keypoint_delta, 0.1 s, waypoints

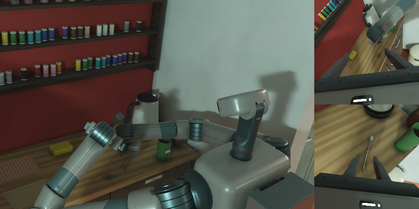R -19 1081 1536, 8 82 57, 99 0 -14, 48. L -106 823 1271, -3 57 82, 91 36 -22, 128. Camera 1141, 5 46 89, 99 -12 0

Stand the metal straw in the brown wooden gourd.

R505532518500499499500499500 L501500500499501500499500500
